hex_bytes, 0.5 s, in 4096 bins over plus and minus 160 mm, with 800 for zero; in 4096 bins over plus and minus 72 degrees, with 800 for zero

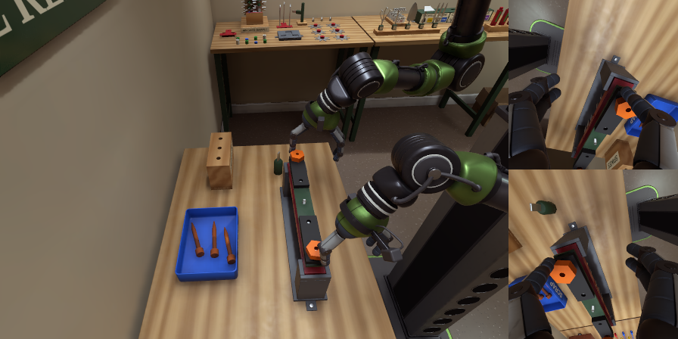R 153 507 592, 0 100 0, 98 0 -21, 103, tips 0 -65 144, 12 55 146, -12 56 146. L 170 508 283, 0 100 0, -96 1 -27, 89, tips 0 50 146, 12 -56 146, -12 -56 147. Base. Camera 684, -2 69 72, 100 3 0

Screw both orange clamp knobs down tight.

87F7147F580080080045D8008378078008008008008008006A398F8038008008003DA8007F38028008008008008008008028007FF
